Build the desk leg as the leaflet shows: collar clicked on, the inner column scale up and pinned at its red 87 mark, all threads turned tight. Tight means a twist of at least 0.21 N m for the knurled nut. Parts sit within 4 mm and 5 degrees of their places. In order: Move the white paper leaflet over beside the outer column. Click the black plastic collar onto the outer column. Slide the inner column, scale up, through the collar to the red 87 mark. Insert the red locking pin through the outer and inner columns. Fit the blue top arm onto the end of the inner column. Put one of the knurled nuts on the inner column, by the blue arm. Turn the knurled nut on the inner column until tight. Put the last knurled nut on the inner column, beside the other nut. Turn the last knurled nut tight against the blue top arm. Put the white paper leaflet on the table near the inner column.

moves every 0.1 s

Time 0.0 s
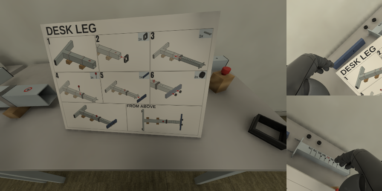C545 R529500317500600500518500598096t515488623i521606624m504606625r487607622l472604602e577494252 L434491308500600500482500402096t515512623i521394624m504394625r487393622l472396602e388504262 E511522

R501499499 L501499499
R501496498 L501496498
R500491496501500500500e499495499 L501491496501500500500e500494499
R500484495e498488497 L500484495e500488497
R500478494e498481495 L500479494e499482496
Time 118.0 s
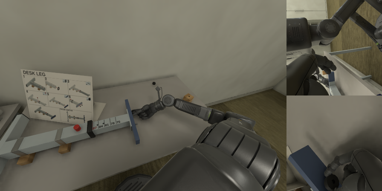C544 R489631346405500470491595530002t500536624i531561625m506544569r490542562l479541556e599596306 L389602212516566574403499522081t515502624i523406625m506405625r490459566l478460559e410579132 E463542

Ri494494498
Rt510504499i494494497
Rt511504499i493495497
Rt511505498i492494497
Rt512506497i492493497
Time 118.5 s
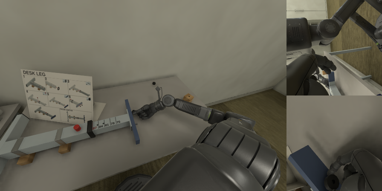C544 R489631346405500470491595530008t505532624i526565625m506544569r490542562l479541556e599596306 L389602211516566574403499522081t515502624i523406625m506405625r490459566l478460559e410579132 E463542

Rt512507497i493492497
Rt510509497i494491497
R500499501t508510498i497491498
Rt504498500i498502500
Rt502495500i499505500
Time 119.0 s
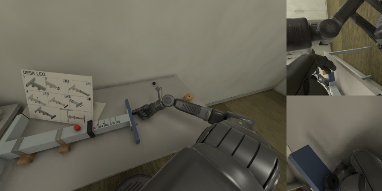C544 R488630346405500470491595530013t515528624i515568625m506544569r490542562l479541556e599596306 L389602212516566574403499522081t515502624i523406625m506405625r490459566l478460559e410579133 E463542

Rt500495500i501504500
Rt493498500i507502500
Rt485503500i513497500
Rt482508500i516493500
Rt487509500i511491500
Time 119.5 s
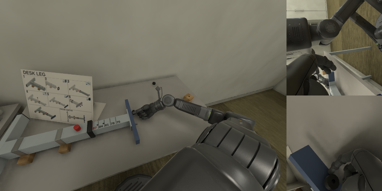C544 R488630346405500470491595530017t506525624i525571625m506544569r490542562l479541556e599596306 L389602212516566574403499522081t515502624i523406625m506405625r490459566l478460559e410579132 E463542

Rt497509499i504491499
Rt505510499i497490498
Rt509510499i494490498
Rt508505500i494493498
Rt508504500
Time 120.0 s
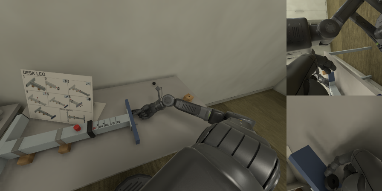C544 R489630346405500470491595530002t500536624i530561625m506544569r490542562l479541556e599596306 L389602211516566574403499522081t515502624i523406625m506405625r490459566l478460559e410579132 E463542

Rt509504500i494494498
Rt510504499i494494498
Rt511504498i492494497
R499500500t512505498i492493497
Rt512507497i492492497
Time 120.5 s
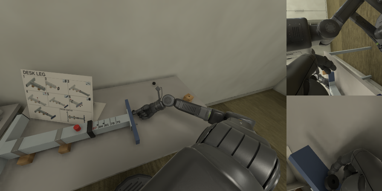C544 R488630346405500470491595530010t507530624i523566625m506544569r490542562l479541556e599596306 L389602211516566574403499522081t515502624i523406625m506405625r490459566l478460559e410579132 E463542

Rt511508497i494491497
hold
Rt504499500i497501500
Rt502496500i498504500
Rt501496500i499504500
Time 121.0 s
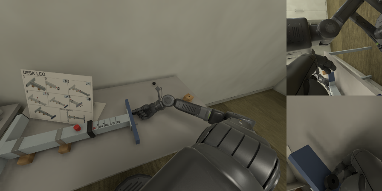C544 R488630346405500470491595530016t516527624i515570625m506544569r490542562l479541556e599596306 L389602211516566574403499522081t515502624i523406625m506405625r490459566l478460559e410579132 E463542

Rt496497500i504503500
Rt488501500i511499500
Rt483505500i516494500
Rt484509500i514492500
Rt493509499i507492499
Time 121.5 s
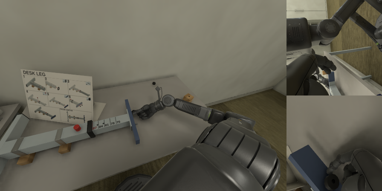C544 R488630346405500470491595530013t499528625i531567625m506544569r490542562l479541556e599596306 L389602212516566574403499522081t515502624i523406625m506405625r490459566l478460559e410579132 E463542

Rt502510499i499491498
Rt508511499i494490498
Rt509506500
Ri495493499
Rt509504500i495494498
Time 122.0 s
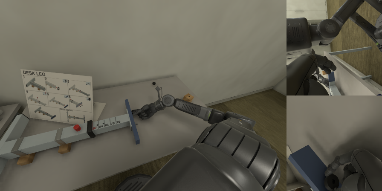C544 R488630346405500470491595530003t501536624i530562625m506544569r490542562l479541556e599596306 L389602211516566574403499522081t515502624i523406625m506405625r490459566l478460559e410579132 E463542

Rt510504499i494494497
Rt511504498i493494497
Rt512505498i492494497
Rt512506498i492493498
Rt511508497i493492497
